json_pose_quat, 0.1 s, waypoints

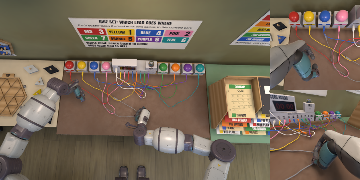R 661 -33 18, 28 32 -91, 76 -65 0, 0, tips 25 46 134, 28 63 136, 9 56 79. L 742 346 119, -49 -45 -75, -66 -36 65, 10, tips 24 -36 133, 26 -80 135, 9 -55 93. Base. Camera 558 -4 1236, 22 0 -98, 2 -100 1
{"right": {"position": [0.661, -0.033, 0.018], "rotation": [0.088, -0.887, -0.407, -0.197], "gripper": 0.000, "thumb": [0.025, 0.046, 0.134], "index": [0.028, 0.063, 0.136], "middle": [0.009, 0.056, 0.079]}, "left": {"position": [0.742, 0.346, 0.119], "rotation": [0.339, 0.818, -0.452, -0.111], "gripper": 0.010, "thumb": [0.024, -0.036, 0.133], "index": [0.026, -0.080, 0.135], "middle": [0.009, -0.055, 0.093]}, "base": [0.000, 0.000, 0.000]}

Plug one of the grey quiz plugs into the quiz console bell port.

{"right": {"position": [0.646, -0.079, 0.018], "rotation": [0.095, -0.872, -0.440, -0.193], "gripper": 0.001, "thumb": [0.025, 0.051, 0.131], "index": [0.029, 0.058, 0.132]}, "left": {"position": [0.743, 0.346, 0.119], "rotation": [0.337, 0.818, -0.454, -0.110], "gripper": 0.011, "index": [0.025, -0.080, 0.136]}, "base": [0.001, 0.000, 0.000]}
